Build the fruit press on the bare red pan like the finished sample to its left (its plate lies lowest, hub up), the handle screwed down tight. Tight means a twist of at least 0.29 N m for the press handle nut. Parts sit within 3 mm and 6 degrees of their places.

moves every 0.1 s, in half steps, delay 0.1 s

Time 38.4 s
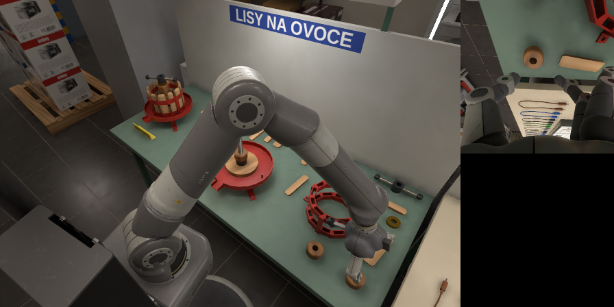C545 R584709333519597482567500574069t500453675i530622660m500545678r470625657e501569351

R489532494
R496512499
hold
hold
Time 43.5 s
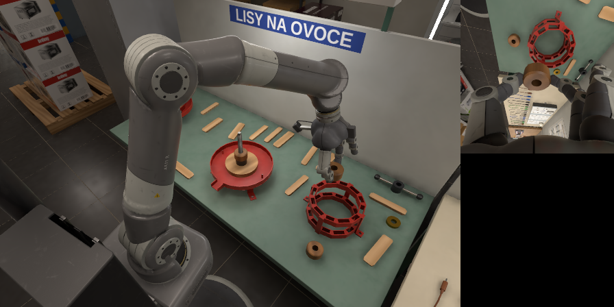C545 R564655386522597486556499583047t500463675i530608670m500533677r470596675e467553351

R414504580499496502500
R414504580500496503500
R414502580502496501500
R414504580500496500500
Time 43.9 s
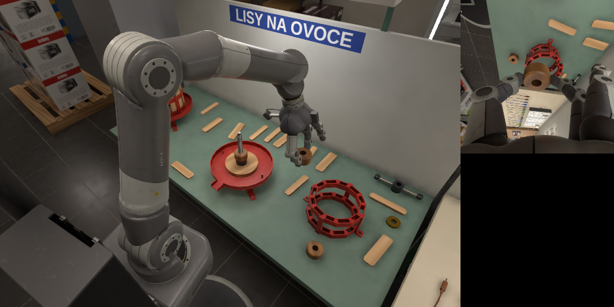C545 R545655404522597486554500584047t500463675i530608670m500533677r470596675e461552352

R412504579500494500500
R414504580
R414502580500496503500
R414502580500496503500
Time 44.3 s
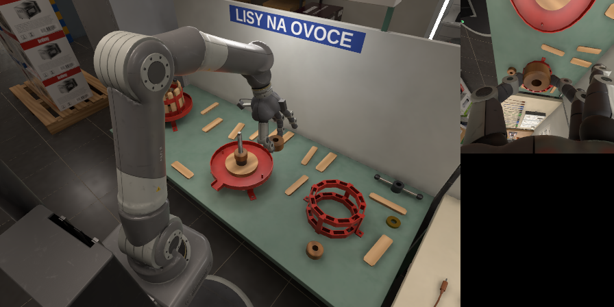C545 R525656421523596487551500586047t500463675i530608670m500533677r470596675e457552355

R414502580500496500500
R414504580500496500500
R417506577502496501500
R438512556502496501500
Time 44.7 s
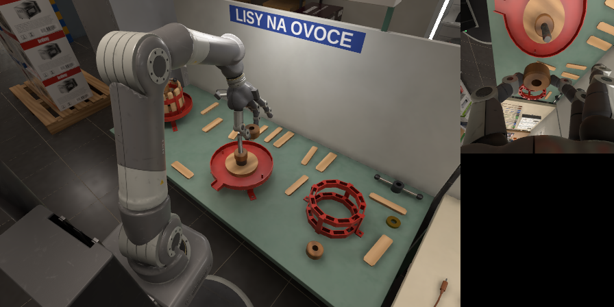C545 R506657439523596487549500587047t500463675i530608670m500533677r470596675e455554363

R465516531
R487512513
hold
hold
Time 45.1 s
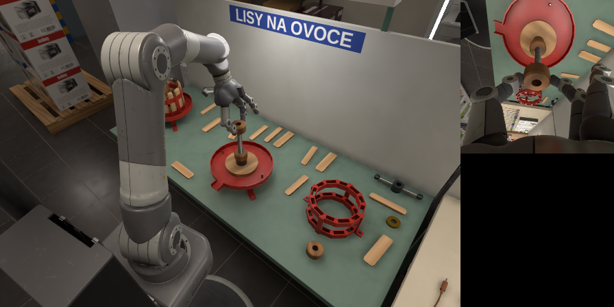C545 R497659448523597488547500588047t500463675i530608670m500533677r470596675e454556369

hold
hold
R503504500
R502510501
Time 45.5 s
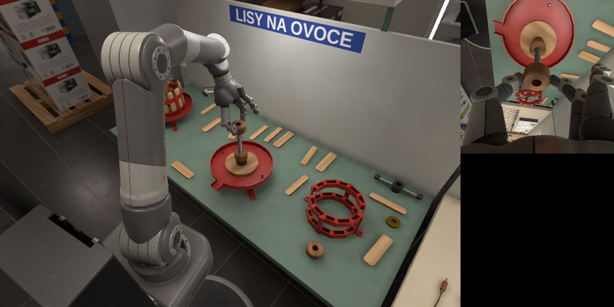C545 R497660448523597488547500588047t500463675i530608670m500533677r470596675e454556369

R502516501
R500520500499500502500
R500524500
R500530500
